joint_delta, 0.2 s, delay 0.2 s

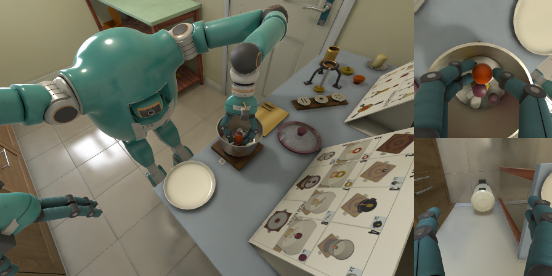R joints 10 127 29 100 -54 92 119, 426 -368 1053, 0 0 -100, 0 100 0, 126, tips 0 -75 146, 12 74 147, -12 74 147. L joints 115 71 -70 119 -84 76 -63, 479 103 960, 21 -24 -95, -75 -66 0, 25, tips 0 22 146, 12 -20 146, -12 -21 147. Torso joints 389. Base. Camera 683 -198 1422, -47 40 -79, 69 72 -5

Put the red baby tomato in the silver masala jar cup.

L489498495505486491505485t500496499i500501500m500504499 B500500500
